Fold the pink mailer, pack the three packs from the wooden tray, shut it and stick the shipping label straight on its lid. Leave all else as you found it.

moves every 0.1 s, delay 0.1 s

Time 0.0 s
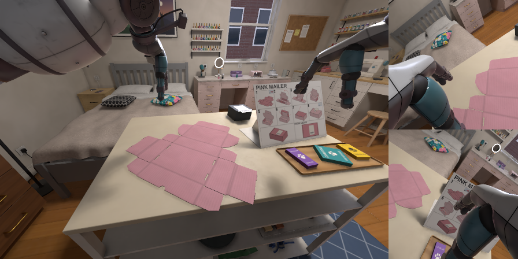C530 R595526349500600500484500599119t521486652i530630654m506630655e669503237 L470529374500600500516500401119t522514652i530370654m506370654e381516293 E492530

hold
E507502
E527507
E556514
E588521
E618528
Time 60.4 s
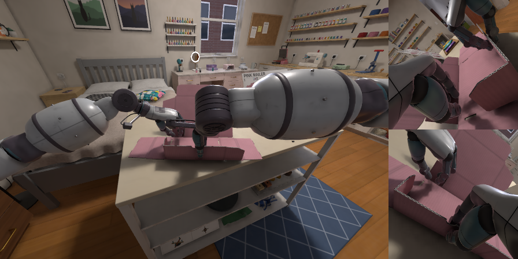C532 R506584347499600501502499600000t521546653i530562655m506563653e621521305 L478585381524593529405529485013t522458654i530426655m506425654e362565288 E501532

hold
hold
hold
L500503502
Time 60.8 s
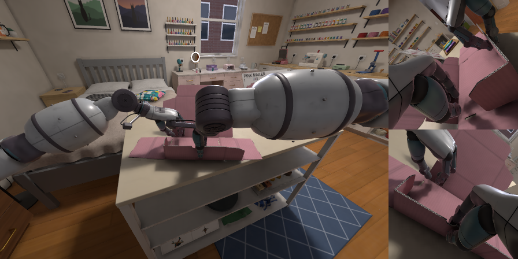C532 R506584347499600501502499600000t521546653i530562655m506563653e621521305 L478585381524593529406529485013t522458654i530426655m506425654e362565288 E501532

hold
hold
hold
L485501494501501495500t500502500i499498500m500497501
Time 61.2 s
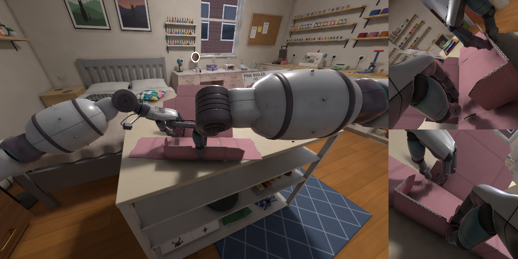C532 R506584347499600501502499600000t521546653i530562655m506564653e621521305 L478585381524593529406529485013t522458654i530426655m506425655e362566288 E501532

L469499486501502492500t500506500i499494500m500493501
L455496482497502496500t500509500i500491500m500489500e473497467
L452493481491503501500t500511500i500489500m500488499e478487475
L450490481489503500500t500512500i500489500m500490499e479486475
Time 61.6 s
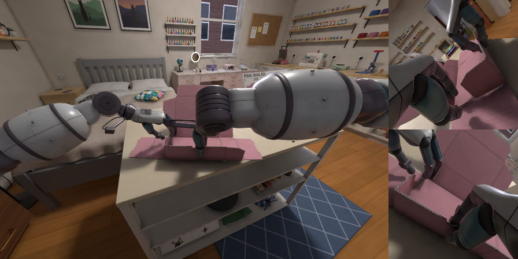C532 R506584347500600501502499600000t521546653i530563655m506564653e622521305 L465583374530592527407534486027t522465654i530419655m506417655e354567278 E501532

L449489480489504497500t500512500i500489500m500491500e479491472
L448488479490504493500t500510500i500491500m500492500e480494469
L450490479491504489500i500494500m500495500e481497467
L454503485494503486500
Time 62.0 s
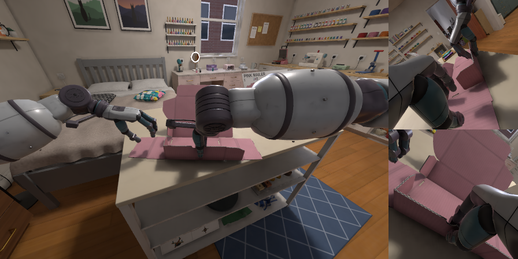C532 R506584347499600501502499600000t521546653i530562655m506563653e621521305 L447579365535592514408537486050t522477654i530407655m506406655e345562266 E501532

L460518493497502484500
L474525498499501487500
L487523501500500491500
L496514501
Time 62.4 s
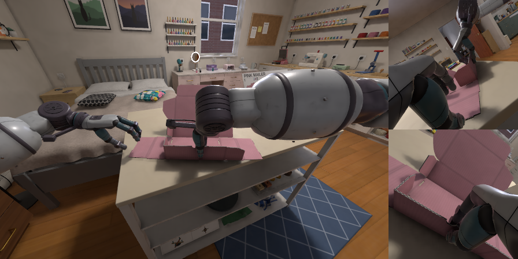C532 R506584347499600501502499600000t521546653i530562655m506563653e622521305 L432583360555583509418556487056t522480654i530404655m506404655e340565254 E501532

L499507501
hold
hold
R500501500499500502500
R501490500499500505500e508497493
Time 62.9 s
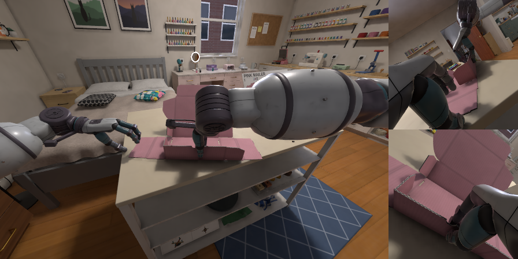C532 R506584347499600501502499600000t521546653i530562655m506563653e621521305 L431585360557582510419557487056t522480654i530404655m506404655e340567252 E501532

R501479501500500506500e513493490
R501473500501500506500e511491490
R501481500500500505500 Lt498502500
R500492500 L502502500t499501500
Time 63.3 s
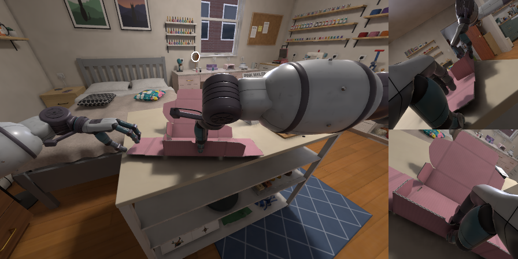C532 R506576346492600501502499600000t521546653i530563655m506564653e625519301 L431586360556582509419557487055t522480654i530404655m506404655e340567252 E501532

L510501501
L519501500e503501506
R500502500 L524501499e503501506
R501506500500500500500 L524501499
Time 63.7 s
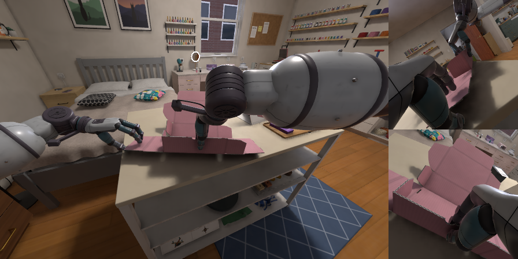C532 R506574346490600500502500600000t521546653i530563655m506564653e626518300 L435585360556582509419557487055t521480653i530404655m506404655e341567253 E501532

R500515500500500497500 L520498499500500502500
R499523501500500495500 L516495500499500504500t500501499
R498527501500500494500 L513489500499500507500
R498526500500500494500e487505510 L513483500499500509500
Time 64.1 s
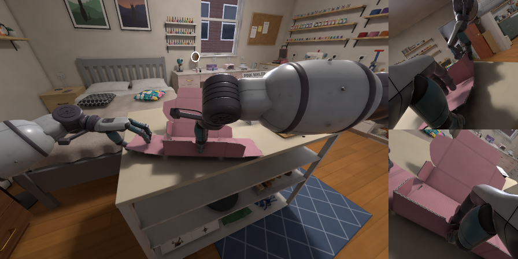C532 R506579346494600500502500600000t521546653i530563655m506564653e624520302 L443585360554584508417554486057t521481653i530404655m506404655e342568257 E501532

R499517499 L517475500499500512500t501499500
L523471500498500514500
L533469502498500515500t501498501e515478535
L540469502498499515500e521476541
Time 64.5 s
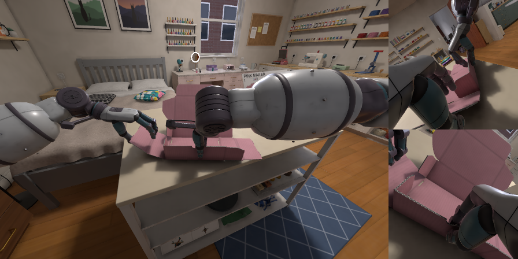C532 R506584347499600501502499600000t521546653i530563655m506564653e621521305 L450576360539592506409540486058t521482653i530404655m506404655e345562266 E501532

L546472501498499514500e526479543
L549478501498500511500t501497500e529480543
L551487501499500507500
L548494501500500504500
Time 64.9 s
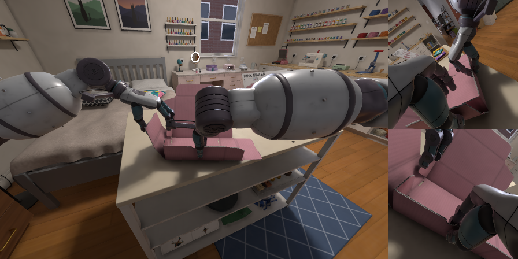C532 R506584347499600501502499600000t521546653i530562655m506564653e621521305 L468564360521598503403521484057t521482654i530404655m506404655e356553284 E501532

L531498501
hold
Lt500496500
hold
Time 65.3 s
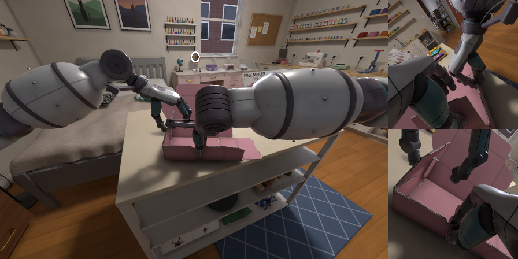C532 R506584347499600501502499600000t521546653i530562655m506564653e621521305 L481562360517599503403517484058t522482653i530404655m506404655e363551293 E501532

hold
R500501502500500500500 Lt501495499
hold
hold
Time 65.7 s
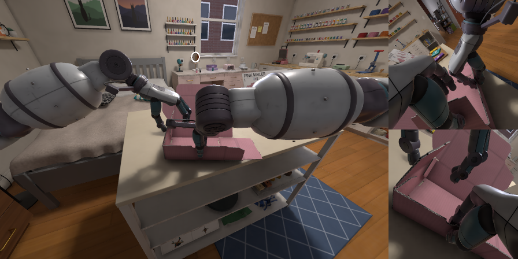C532 R506583347499600501502499600000t521546653i530563655m506564653e621521305 L481562360517598503403517484057t521481654i530404655m506404655e363551292 E501532

hold
hold
R500500500
hold
hold
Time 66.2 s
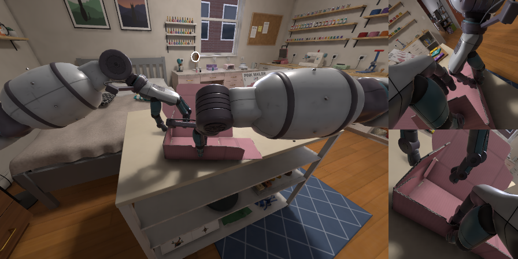C532 R506583347499600501502499600000t521546653i530563655m506564653e621521304 L481562359517598503403517484056t522480653i530404655m506404655e363551292 E501532

hold
R500500500 Lt500497500
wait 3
Rt504530488i498479490m500492496 L489495500t500498500i500501500m500501500
R500501500t501513496i499491497m500497499 L476489500t500499500i500505500m500505500
R499505498t500499500i499500500m501500500 L469486500t500501500i500508500m500508500
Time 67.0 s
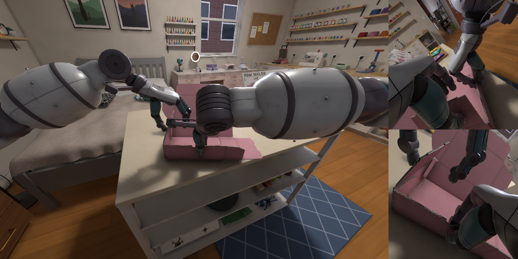C532 R506583347499600501502499600000t521546653i530563655m506564653e621521304 L479561359517598503403517485055t521479653i530404655m506404655e362551291 E501532

R499509497499499499500i500501500m501501500 L470485500t500501500i500510500m500510500
Ri500502500 L476481501499500502500t500496500i500501500m500499500e492488493
R500504499t501501500m500502500 L481477501499499503500t501484498i500505499m500500499
R500498499t500499500i500502500m500503500 L488481497499496503500t502468493i500515495m500506497
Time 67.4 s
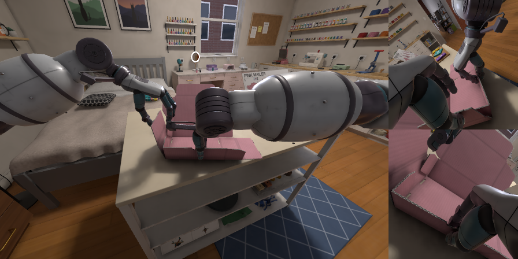C532 R506585346500600501501499600001t521543653i530564655m507565653e622522305 L467554359517599503403517484047t521480653i530413655m506413655e358548286 E501532

R500496498t500496499i500507499m499508500 L493488492499493503500t503462489i500522493m500513496
R500497498t500491499i500513498m499511500 L496496488499490502500t503471491i500519495m500513497
R500497498t500489500i500517499m499513501 L498500487500488501500t498517505i500489504m500496502
R500495496t500489500i500515500m500512501 L499503486500488501500t498522508i500487505m500494503
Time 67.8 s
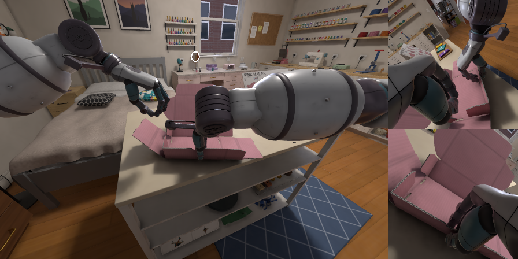C532 R506584345500600500501500600011t521539653i530570654m506572653e621521304 L463548356513599503404513475000t524444645i530430649m506422651e355543283 E501532

R499492493i500509501m500509501 L500502486499488501500t498522507i500488504m500494503
R500487491t500497500e501489497 L500501486499487501500
R500481491t500500501 L500502485500487501500
R500471491 L500501485500488501500t500501500
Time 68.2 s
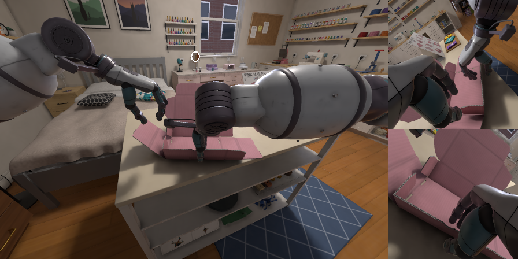C532 R506581343500600500501500600035t521529653i530585654m506585655e622519304 L463549351510599504410511458031t521467653i530417655m506416654e350542277 E501532

R500466491499499500500 L500503485500488501500
R505469494500495500500e510485489 L499502487500488501500e497498494
R510478495502491500500e519491483 L501502487499487501500e494494492
R516487496503486501500e529502477 L505503488499487501500
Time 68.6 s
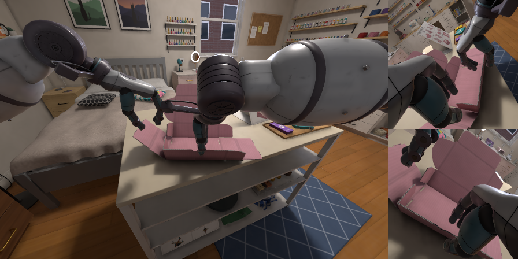C532 R506570340499600500500500600035t521530654i530585654m506585655e624513301 L463551346508599506418510444031t521468653i530417655m506416654e347541273 E501532

R520492497503483502500 L511504491500486501500
R522496498503482502500 L517507493499486501500
R522498498504482502500 L520508495499485501500
R521497499504481502500 L520509496499485501500
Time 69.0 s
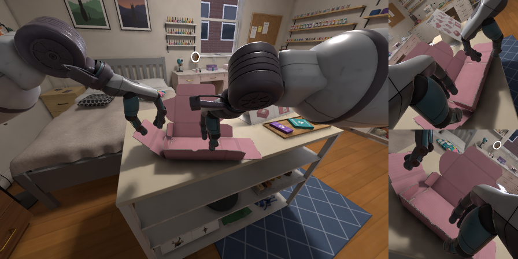C532 R514564338498600505476494597035t521530654i530585654m506585655e637516291 L467552341506600506433508427031t521468653i530417655m506416654e347538274 E501532

R522497498503481502500 L520509495499485501500
R522497498503481503500e530512463 L520508495498485502500
R522497498503481503500 L521509496498485502500
R522497498504482503500 L521510498499485501500
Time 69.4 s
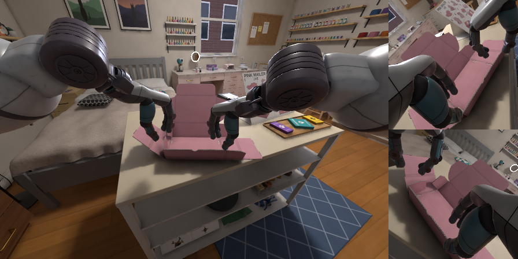C532 R523563337494599510451489586035t521530654i530585654m506585655e651522276 L475556339503600504451505413031t521468653i530417655m506416654e354536283 E501532

R522498498504482502500 L521511500499485501500
R522500496504481502500 L520513502499486501500e526495526
R522502495504481502500 L520514504499486501500e528496526
R523505494504482502500 L520515505499486501500e527498525
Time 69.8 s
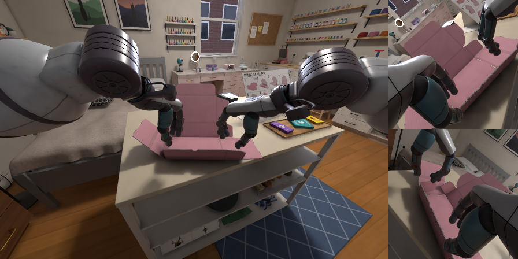C532 R532561336488598513430482569035t521530654i530585654m506585655e660527262 L484560338501600502471503404031t521468653i530417655m506416654e364535294 E501532

R523506493504482501500 L520515505499485501500
R524506493504482501500 L520514505499485501500
R523506494504482502500 L519513504499487501500
R523506494504481502500 L512508503500492500500
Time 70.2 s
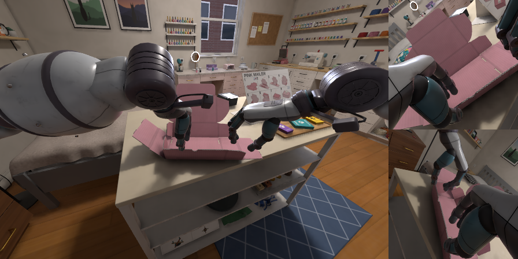C532 R541563334483597517414477547035t521530654i530585654m506585655e666532250 L492567340500600500492500400031t521468653i530417655m506416654e376534304 E501532

R523506493504481501500 L504504501
R523505493504482501500
R521505493503483501500
R514504496502489500500
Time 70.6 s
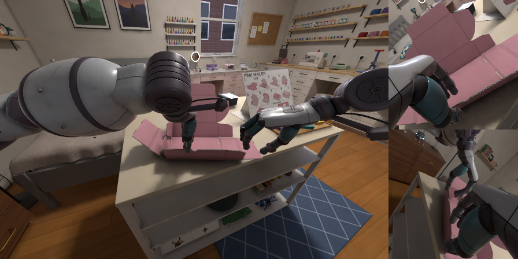C532 R551565331476595518406473520035t521530654i530585654m506585655e669537242 L495569341500600500499500400031t521468653i530417655m506416654e381535308 E501532

hold
L500500500
hold
R500500500499500500500
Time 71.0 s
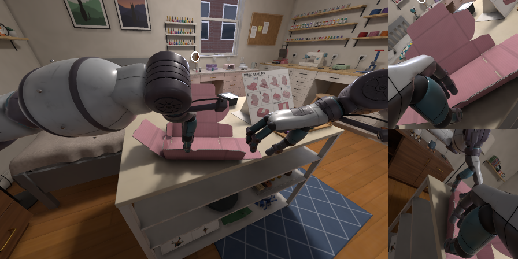C532 R554566330475595518404472511035t521530654i530585654m506585655e669538240 L495569341500600500499500400031t521468653i530417655m506416654e381535308 E501532

hold
L500499500
L500498499
hold
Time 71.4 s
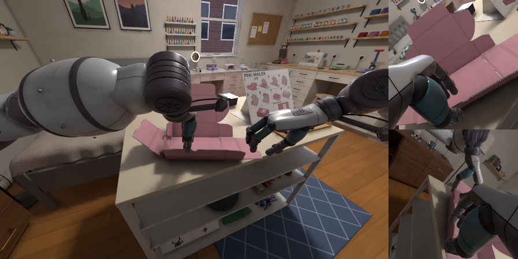C532 R554566330475595517404472511035t521530654i530585654m506585655e669538240 L495569341500600500499500400031t521468653i530417655m506416654e381535308 E501532

hold
Rt500502500m500499500 L500502500i500501500
Rt500506500i500497500m500496500 L500508501504500500500t500496500i500505500m500503500
Rt500507500i500494500m500492500 L501515502508500500500t500495500i500506500m500505500
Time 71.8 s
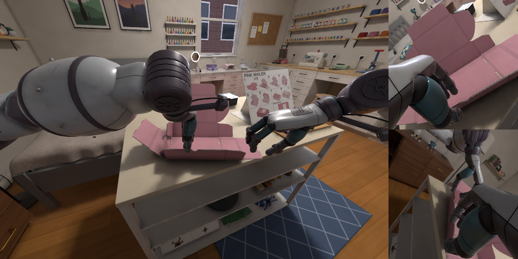C532 R554566330475595517404472511035t521530654i530585654m506585655e669538240 L495569341500600500499500400031t521468653i530417655m506416654e381535308 E501532

Rt500506500i500490500m500495500 L501520502510500500500t500495500i500506500e499510499
Rt500506500i500496500m500495500 L501521502510500500500t500496500i500506500m500505500e498510499
Rt500505500i500495500m500496500e500497499 L500520503510500500500t500496500i500506500m500505500e496511498
Rt500504499i500499500m500498500 L500519503510500499500t500496500i500506500m500505500e499513498
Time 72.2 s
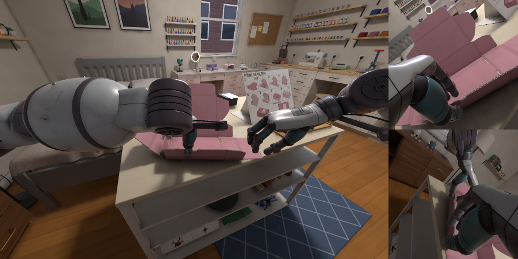C532 R554566330475595517404472511020t521538654i530577654m506579655e669538240 L496576342500599513499513401020t522463653i530424655m506421654e380539307 E501532

Rt501511496i500492498m500496498 L500516502508500499500t500496500i500506500m500505500e498512498
Rt500501500i500498500m500499500 L500513501506500500500t500496500i500506500m500505500e499510499
Rt500504499i500498499m500498499 L501507501t500496500i500507499m500505500e499505500
Rt501506499i499497499m500497500 L501504500501500500500t500496500m500505500
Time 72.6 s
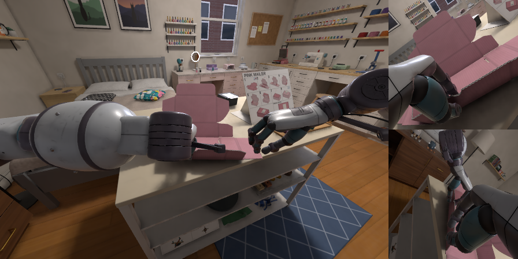C532 R554566330475595517404473511007t522546652i530572653m506574654e669537240 L496582344500597525499525403009t522458653i530431655m506427654e380544307 E501532

Rt500497501i500501501m500500501 Lt499495500m500505500
Rm500501501 Lt499500500i500501500m500505500
L500500502496500500500t501488496i499508497m500503498
Ri500501500 L500500505491500500500t503475490i499517493m501506496
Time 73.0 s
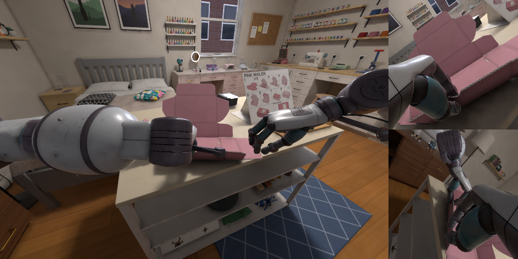C532 R554566330475595517404473511009t522544653i530573655m506574655e669537240 L496584344500597526499526403001t521455654i530434655m506433655e380544307 E501532

L500500509487500500500t505464483i499524488m501509494
L500500510485500500500
L500503508486500501500i499525488m500509495e504495503
L500505505490500500500
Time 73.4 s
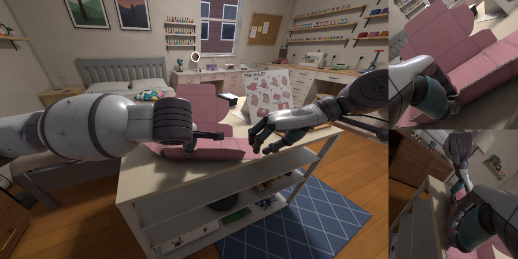C532 R554566330475595517404473511012t521542653i530574655m506575655e669537240 L496583346500599512499512401000t522452652i529436654m506435653e380543307 E501532

R501500503 L500509503495500500500
R501500505 L500512501
L500513500
hold
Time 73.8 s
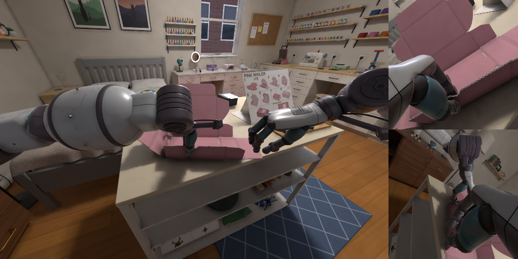C532 R554566331475595517404473511012t521542653i530574655m506575655e669537241 L496583348501600501500501400000t521453652i529436654m506435653e381542308 E501532

hold
hold
R500501502
R500502503
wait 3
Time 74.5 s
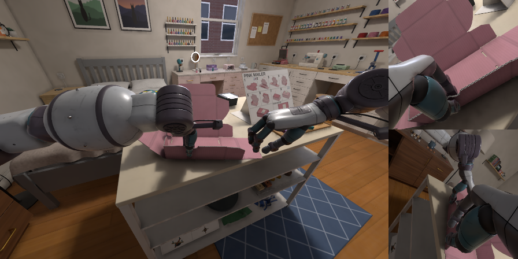C532 R554566332475595517404473511012t521542653i530574655m506575655e669537242 L496583348501600501500501400000t521453652i529436654m506435653e381543308 E501532

R492521503507500503500
R484541505514500507500
R481552505517501508500
R484548507517501508500e502513490
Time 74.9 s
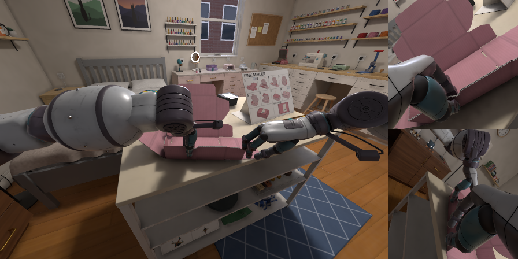C532 R549576333469591529406466507012t521542653i530574655m506575655e670540239 L496583348501600501500501400000t521453652i529436654m506435653e381543308 E501532

R496532517512500505500
R508514528505500503500
R509504536494500501500
R503501539486501500500
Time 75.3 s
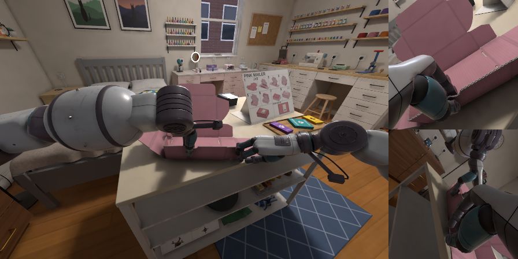C532 R548587341463584540409459503013t521542653i530574655m506575655e670545239 L496583348501600501500501400000t521453652i529436654m506435653e381543308 E501532

R492498538482501497500e483495549
R483498534482501495500e479489553
R476497527482501493500
R473498520482501492500
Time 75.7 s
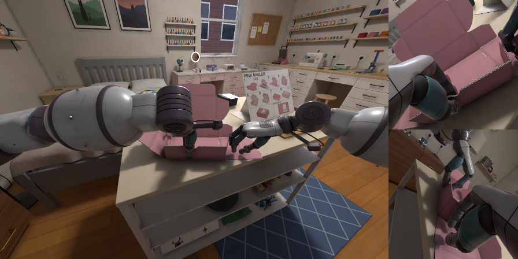C532 R544586354467593518407465513012t521541653i530574655m506574655e663544258 L496583348501600501500501400000t521453652i529436654m506435653e381543308 E501532

R467497513488501490500
R462499506494501489500e475480538
R461499495498501491500e481481527
R466500487e488488516
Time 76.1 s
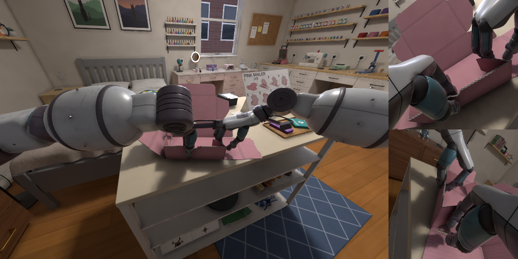C532 R531586358481598503404480519012t521541653i530574654m506574655e652538277 L496583348501600501500501400000t521453652i529436654m506435653e381543308 E501532

R481501489e495494506
R494501497e499498501
R500501501500500500500
hold
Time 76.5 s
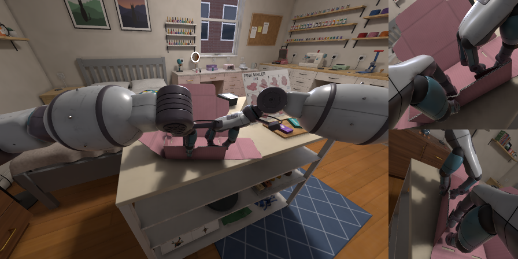C532 R524585354483598504403482519012t521541653i530574654m506574655e648534281 L496583348501600501500501400000t521453652i529436654m506435652e381543308 E501532

hold
R515502509500500501500
R530501517500500503500
R543497518501501505500e517510477
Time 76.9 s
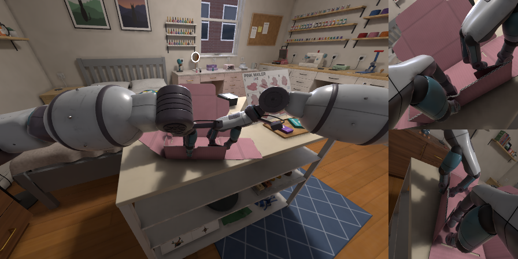C532 R526585355483598504403482519012t521541653i530574655m506575655e649535281 L496583348501600501500501400000t522453652i529436654m506435652e381543308 E501532

R549492515501502507500e520508471
R550490515502502509500e518511472
R548494519502502512500e515515475
R544499525503501515500
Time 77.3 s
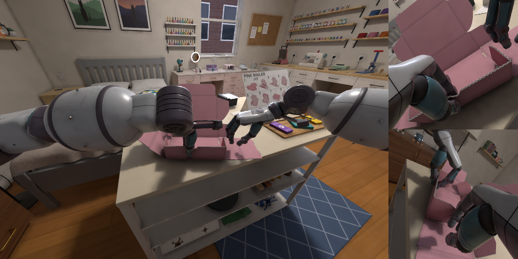C532 R547582362471596507407470520012t521541653i530574655m506575655e656539270 L496584348501600501500501400000t521453652i529436654m506435652e381543308 E501532

R539502531504500517500
R529504539504500516500
R518505547503500513500
R509506554502500511500e476532532
